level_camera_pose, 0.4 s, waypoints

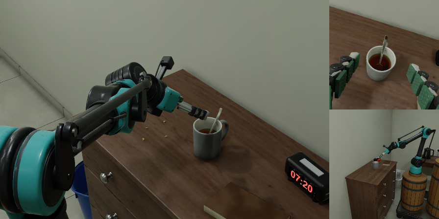R 41 795 1112, 55 65 53, 69 0 -72, 80. Camera 988, -2 58 81, 100 3 0
R510699528555565553569500428080

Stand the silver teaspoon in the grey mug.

R507691525555564553569500428080
